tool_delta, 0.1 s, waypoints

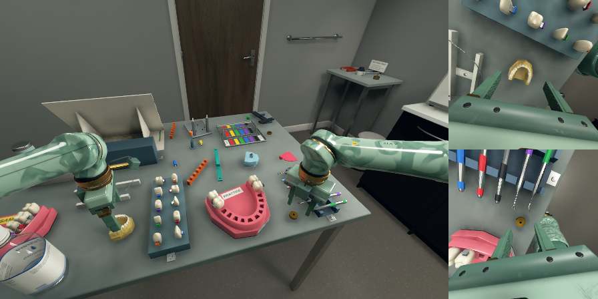R 225 459 329, 0 100 -1, 73 -1 -69, 45. L -298 437 294, 0 100 -1, 42 -1 -91, 88. Base. Head 3 37. Camera 523, 0 60 80, 100 0 0

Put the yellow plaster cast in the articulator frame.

R500500500 L497499510500500508500
